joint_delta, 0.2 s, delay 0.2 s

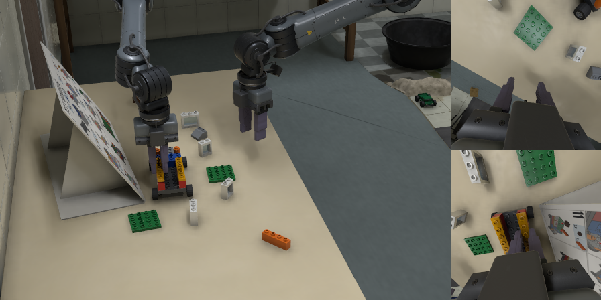R joints 11 0 -40 71 -33 -78 30, 370 14 68, 0 0 -100, 66 -75 0, 15. L joints -29 25 -42 114 12 -75 16, 143 128 87, 0 0 -100, -35 -94 0, 45. Torso joints 698. Base. Camera 1465 940 925, -72 -49 -50, -55 84 -3

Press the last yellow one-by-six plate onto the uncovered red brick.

R508509481479484521530485 L499502498503502499501500 T499 B500500500
